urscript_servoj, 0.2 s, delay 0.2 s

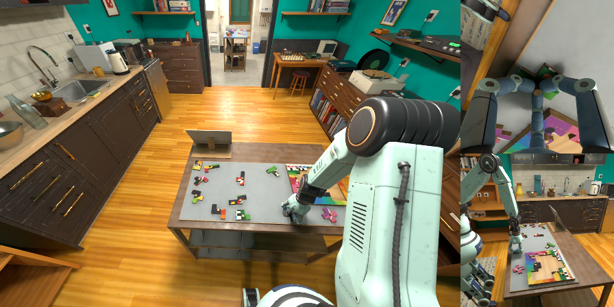R joints 12 38 125 6 12 -22, 368 -80 823, 0 0 -100, 100 8 0, 9, tips 0 -13 133, 11 7 133, -10 6 134. Torso joints 309. Base. Camera 50 212 1563, 70 2 -72, 3 -100 0
servoj([0.2055, 0.6631, 2.1893, 0.1084, 0.2040, -0.3915])
rq_move(239)
set_thumb([0.000, -0.013, 0.133])
set_index([0.011, 0.007, 0.133])
set_middle([-0.010, 0.006, 0.134])
set_torso([0.309])
set_base([0.000, 0.000, 0.0000])

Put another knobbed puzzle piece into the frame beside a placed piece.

servoj([0.2188, 0.5859, 2.1409, 0.0661, 0.3370, -0.2484])
rq_move(255)
set_thumb([0.000, -0.002, 0.124])
set_index([-0.005, -0.003, 0.120])
set_middle([0.006, -0.003, 0.119])
